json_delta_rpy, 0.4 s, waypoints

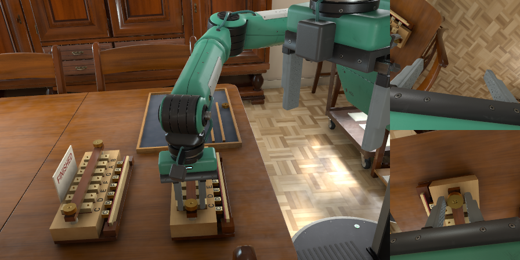R 626 167 92, -1 -1 -100, 99 -12 -1, 35. L 483 400 388, 0 -1 -100, -33 94 0, 110. Base. Camera 685 733 576, -12 -87 -48, -98 17 -6

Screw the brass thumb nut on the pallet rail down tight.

{"right": {"position": {"x": 0.4, "y": 0.5, "z": 0.3}, "rotation": {"roll": 0.6, "pitch": 0.0, "yaw": 49.1}}, "left": {"position": {"x": 0.2, "y": -0.3, "z": 0.0}, "rotation": {"roll": 0.2, "pitch": 0.2, "yaw": -0.4}}, "base": {"forward": -0.7, "left": 0.9, "turn_left": 0.0}}
